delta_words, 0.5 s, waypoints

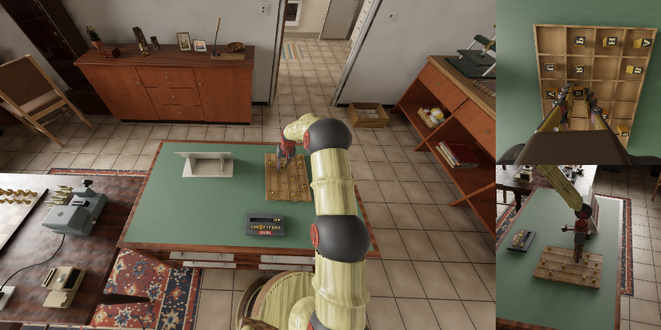R 201 898 642, 0 100 0, 100 0 3, 19. Base. Camera 943, 0 81 59, 100 0 0

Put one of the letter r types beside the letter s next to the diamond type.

R left 6 up 41 near 23 cw 7 tipleft 1 close 5 B500501500
